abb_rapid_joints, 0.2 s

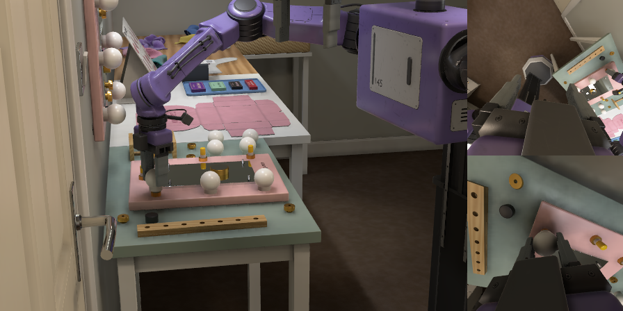R joints 101 36 55 73 -50 -77 32, 599 -267 70, 0 0 -100, 33 -94 0, 46. L joints 154 40 59 99 94 123 -146, 420 180 453, 0 0 -100, 46 -89 0, 94. Torso joints 765. Base. Camera 968 1364 662, -31 -90 -31, -94 33 -2
T_ROB_R: MoveAbsJ [100.6,36.0,54.6,72.8,-50.2,-77.1,32.4], vmax, fine, tool0;
T_ROB_R: g_MoveTo 45.8;
T_ROB_L: MoveAbsJ [153.9,40.0,58.6,98.6,94.3,122.7,-146.1], vmax, fine, tool0;
T_ROB_L: g_MoveTo 94.0;
Set_torso [765.2];
Set_base [0.0,0.0,0.0];

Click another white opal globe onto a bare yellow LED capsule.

T_ROB_R: MoveAbsJ [99.8,35.6,54.4,72.2,-50.6,-76.1,31.9], vmax, fine, tool0;
T_ROB_R: g_MoveTo 35.8;
